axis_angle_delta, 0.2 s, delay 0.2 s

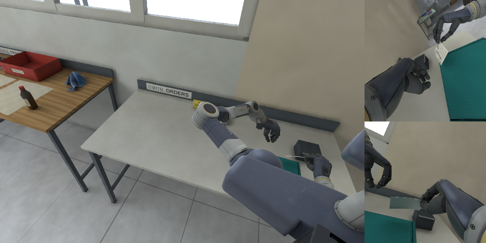R 498 83 195, 67 50 -55, 60 6 80, 0, tips 16 41 124, 23 50 125, 5 54 125, -13 47 122, -27 49 110. L 501 269 187, 6 -22 -97, -58 79 -21, 3, tips 15 -37 124, 21 -56 126, 4 -56 125, -13 -56 122, -27 -59 109. Base. Camera -363 179 923, 57 48 -66, 67 -74 4

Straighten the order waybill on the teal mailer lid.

right position: -4.2 2.5 -0.3; rotation: 0.82 0.20 -0.54 3.4; gripper: 0.0; thumb: 0.0 1.1 -0.4; index: -0.3 -1.0 -0.4; middle: 0.0 -0.6 -0.4; ring: 0.0 0.0 0.0; little: 0.0 0.0 0.0
left position: -5.0 0.4 -1.1; rotation: 0.35 0.38 -0.86 4.1; gripper: 0.3; thumb: 0.0 0.0 0.0; index: 0.0 0.0 0.0; middle: 0.0 0.0 -0.1; ring: 0.0 0.0 0.0; little: 0.0 0.0 0.0
base: 0.0 0.0 0.0
